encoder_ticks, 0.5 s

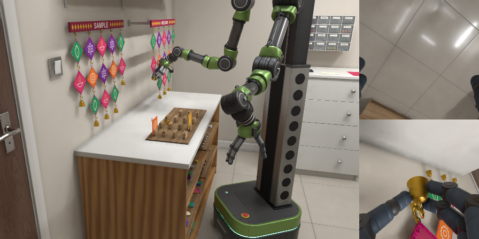R joints 42 6 98 13 -52 -130, 564 -505 1011, 68 28 -68, -27 95 12, 14, tips 0 -18 144, 12 17 146, -12 10 146. L joints 41 32 51 -27 -114 -45, 442 593 900, 0 0 -100, -100 0 0, 126, tips 0 75 145, 12 -74 147, -12 -74 147. Torso joints 753. Base. Camera 1007 1559 1423, -27 -91 -32, -96 29 1
2527,2116,3164,2191,1455,564,14,0,-18,144,12,17,146,-12,10,146,2513,2418,2633,1738,754,1533,126,0,75,145,12,-74,147,-12,-74,147,753,0,0,2048

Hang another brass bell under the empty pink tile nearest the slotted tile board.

2524,2127,3135,2190,1474,564,0,0,-10,141,12,7,143,-12,4,144,2513,2417,2633,1738,754,1533,126,0,75,145,12,-74,147,-12,-74,147,753,0,0,2048
